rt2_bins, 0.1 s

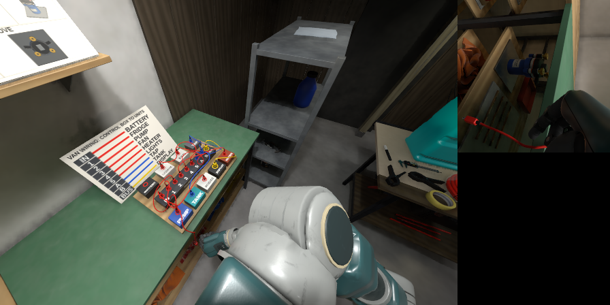R 258 -130 797, 70 -14 -70, 19 98 -1, 13, tips 15 27 124, 15 66 126, 7 43 74, -10 40 66, -21 39 59. Base. Head -54 49. Camera 95 -66 1521, 39 -53 -76, -80 -59 0

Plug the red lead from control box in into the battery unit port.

0 127 136 112 128 128 130 222 128 128 128 128 128 128 128 128 128 128 128 128 128 128 128 128 128 128 128 128
